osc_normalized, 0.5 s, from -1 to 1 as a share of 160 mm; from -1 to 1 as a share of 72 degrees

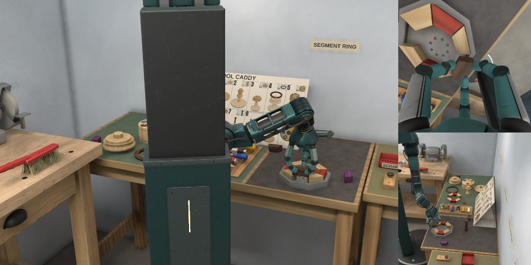R 124 -394 72, 0 0 -100, -89 46 0, 34, tips 0 -29 153, 20 12 152, -20 12 152. Base. Camera -1321 22 760, 94 -4 -35, -6 -100 -2

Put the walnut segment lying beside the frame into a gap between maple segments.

[0.011, -0.003, -0.107, -0.003, 0.000, -0.003, 0.74, 0.000, 0.000, 0.000, 0.000, 0.000, 0.000, 0.000, 0.000, 0.000, 0.000, 0.000, 0.000]
